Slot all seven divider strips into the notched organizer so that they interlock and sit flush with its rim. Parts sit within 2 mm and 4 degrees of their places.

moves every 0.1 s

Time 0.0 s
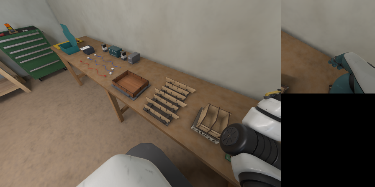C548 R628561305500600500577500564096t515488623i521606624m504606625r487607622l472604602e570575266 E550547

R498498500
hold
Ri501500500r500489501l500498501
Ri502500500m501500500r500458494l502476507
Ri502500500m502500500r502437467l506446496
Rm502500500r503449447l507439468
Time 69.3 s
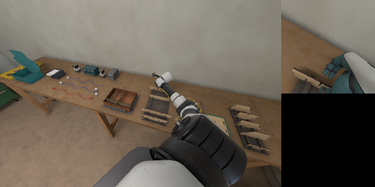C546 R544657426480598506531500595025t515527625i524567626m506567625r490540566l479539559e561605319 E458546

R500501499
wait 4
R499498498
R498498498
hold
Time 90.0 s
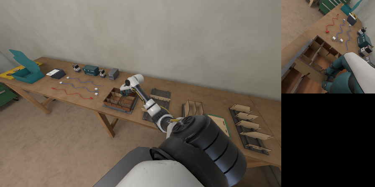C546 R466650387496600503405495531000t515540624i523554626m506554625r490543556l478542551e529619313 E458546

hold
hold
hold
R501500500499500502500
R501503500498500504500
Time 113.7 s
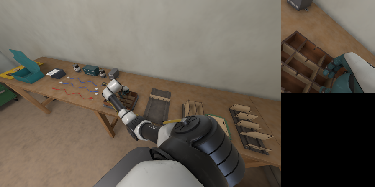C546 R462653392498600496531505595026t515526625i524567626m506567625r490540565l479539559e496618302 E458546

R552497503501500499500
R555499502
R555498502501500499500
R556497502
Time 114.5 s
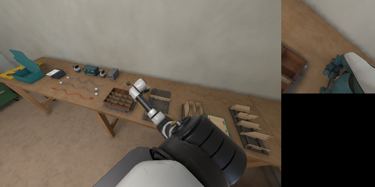C546 R506653394500600498531502595026t515526625i524567626m506567625r490540566l479539560e536625304 E458546

R555498502501500499500
R556498503
R555498503501500500500
R553498503
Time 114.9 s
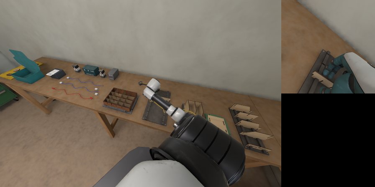C546 R529653396500600499531501595026t515526625i524567626m506567625r490540566l479539560e563616305 E458546

R547498502501500500500
R535500501
R524502501
R511505500
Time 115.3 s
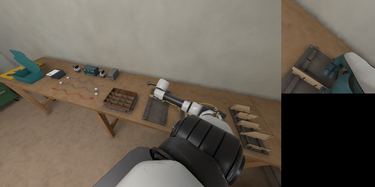C546 R541654396500600500531500595026t515526625i524567626m506567625r490540566l479539560e581601306 E458546

R504508500
R499508499
R499504500
hold
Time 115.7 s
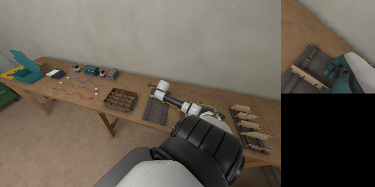C546 R542657396500600500531500595026t515526625i524567626m506567625r490540566l479539560e581602305 E458546

hold
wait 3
R498499500
hold
hold
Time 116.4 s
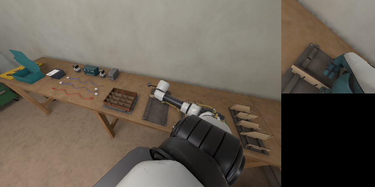C546 R542657397500600500531500595026t515526625i524567626m506567625r490540566l479539560e580603305 E458546

hold
R499503499501500499500t500506500i500494500m500495500
R499507499
R499511499i500493500m500495500
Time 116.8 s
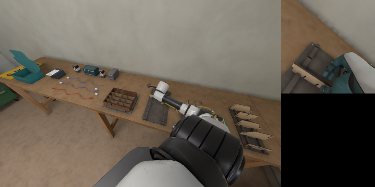C546 R542659397501600501531499595016t515531625i524562626m506563625r490540566l479539560e579605304 E458546

R500510500t500505500i500493500m500495500
R499508500t500505500i500494500m500495500
R499504500t500505500i500493500m500495500
Rt500505500i500494499m500495500
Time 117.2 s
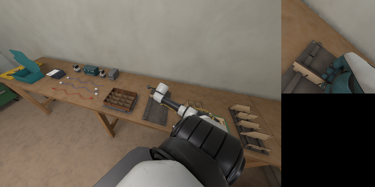C546 R542663397501600501531499595004t515536625i524554626m506557625r490540566l479539560e576608303 E458546

Rt500505500i500495499m500495500
Rt500501500i500498499m500495500
Rt501505498i499496499m500499499
Rt501511496i498493498m500497498r500500498l500500498
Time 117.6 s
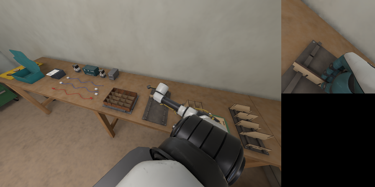C546 R542663397501600501531499595001t515537625i524553626m506554625r490540566l479539560e576608303 E458546

R500496499t502517494i497491497m499495497r500500497
R499492499t502517494i497490496m499494497l501500497
R499483499t502517494m499494497r500500497
R499472499i498490496r500500497l501501497
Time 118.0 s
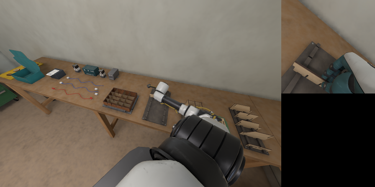C546 R542659397501600501531499595000t515539624i524552626m506553625r490540562l479539556e578606304 E458546

R499463500r500500497
R497461500500499499500r500500497l500500498
R491468499500494499500r500500497l500500498
R481479498500488499500
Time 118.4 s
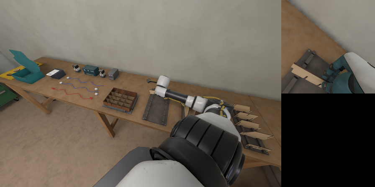C546 R541647397501600501528498596000t514539624i524552626m506553625r491540559l479540554e585592310 E458546

R470490498500484500500
R460496499500481500500r499501499l500501498
R453498499500480500500
R450499498500479500500
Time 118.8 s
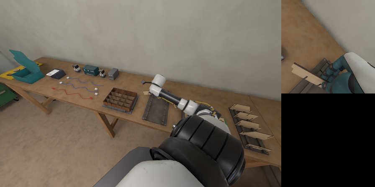C546 R524644396501600501500499600000t514539624i524552626m506553625r490541557l479541551e577602309 E458546

R449499498501479500500r500501499l500501499
R450499498501479500500
R450499498501479500500
R451499498501479500500i497490496r500502499
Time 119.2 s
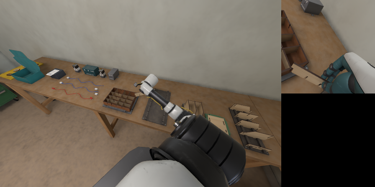C546 R505644396501600502472498596000t514539624i524552626m506553625r490541556l478542551e560616308 E458546

R451499498501479501500
R451498498500479501500
R451498498500479500500
R451498497501479500500
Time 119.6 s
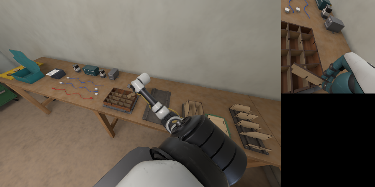C546 R485644396500600503445498584000t514539624i524552626m506553625r490543556l478542551e542621310 E458546

R451499497501479501500
R451499497501479501500
R451498498501480501500
R451498497501480500500
